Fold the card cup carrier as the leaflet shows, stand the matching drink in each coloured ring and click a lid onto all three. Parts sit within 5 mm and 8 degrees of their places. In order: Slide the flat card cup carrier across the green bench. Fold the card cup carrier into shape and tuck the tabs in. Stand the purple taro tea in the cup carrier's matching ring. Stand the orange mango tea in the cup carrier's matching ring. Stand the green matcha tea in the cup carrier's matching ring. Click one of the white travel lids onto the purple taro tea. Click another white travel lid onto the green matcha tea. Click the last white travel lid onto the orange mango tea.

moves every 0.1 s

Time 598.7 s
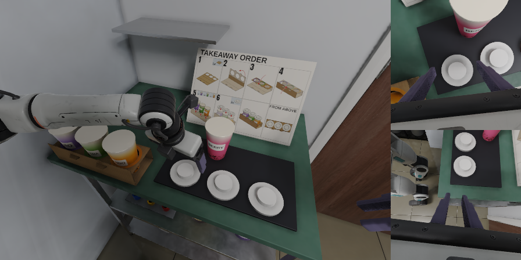C544 R584595285454587521541500591030e631562202 L492615332515595527587500451094e407550306 E514544

L500522500500500500473e500507499
L500516500
L500508500
L500503500
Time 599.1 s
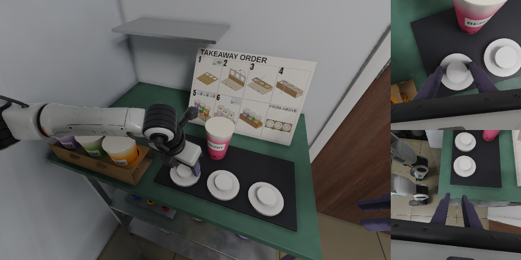C544 R584594285454587521541500591030e631562202 L492622332514595527587501451068e408552306 E514544

hold
hold
hold
hold
L500500500500500500483
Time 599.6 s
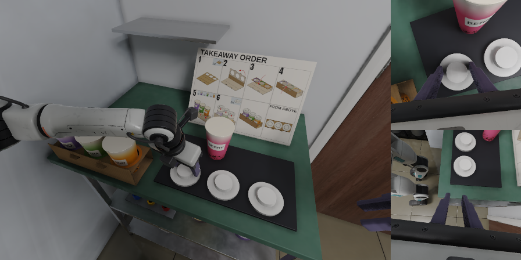C544 R584594285454587521541500591030e631562202 L492622332515595527587500451056e408552306 E514544

hold
hold
hold
L500493500500500500495
L500480500
